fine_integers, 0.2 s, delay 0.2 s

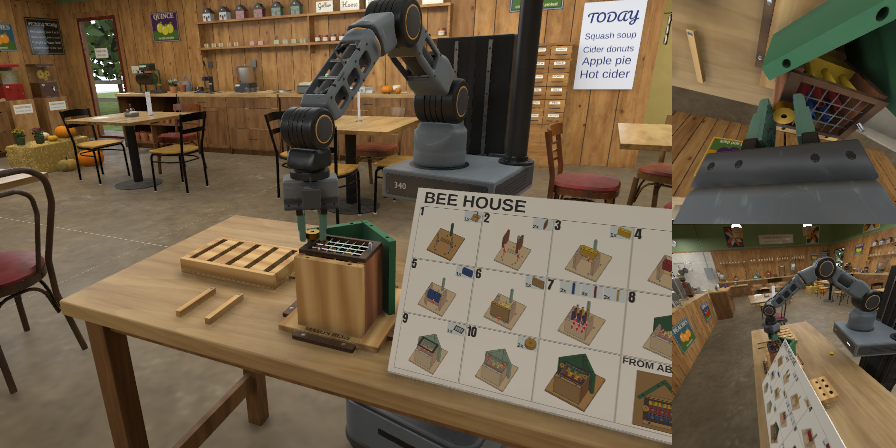R 611 23 174, 0 0 -100, -67 74 0, 25. Base. Camera 1210 562 468, -74 -59 -33, -62 78 -3
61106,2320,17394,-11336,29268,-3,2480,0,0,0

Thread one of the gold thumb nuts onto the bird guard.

61105,2328,17406,-5222,30961,-10,3980,3,1,3
